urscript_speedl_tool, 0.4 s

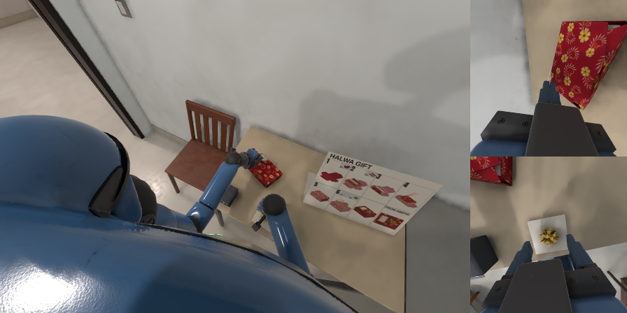R 150 784 202, 9 99 14, 84 0 -55, 70. L 129 755 481, 60 64 47, -50 77 -40, 0. Base. Camera 866, 0 84 54, 100 0 0

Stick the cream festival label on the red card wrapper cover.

speedl(in_tool([0.000, 0.000, -0.002, 0.00, 0.00, 0.00]), a=5) # right
rq_move(65) # right
speedl(in_tool([-0.002, 0.006, 0.012, 0.00, 0.02, 0.01]), a=5) # left
rq_move(254) # left
set_base([0.000, 0.000, 0.000])
